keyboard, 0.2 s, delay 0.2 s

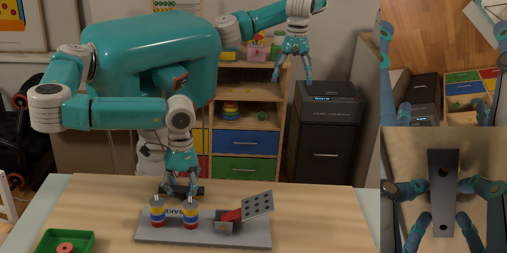R -32 651 822, -1 100 0, 77 0 63, 47, tips 0 -30 123, 30 0 123, 0 30 123, -30 0 123. L 311 502 1196, 0 100 0, -86 0 -52, 126, tips 0 73 123, 73 0 123, 0 -73 123, -73 0 123. Camera 684, -1 50 87, 100 2 0

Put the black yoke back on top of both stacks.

R> x24 thumb 0 10 -5 index -14 0 -7 middle 0 -14 -7 ring 15 0 -7
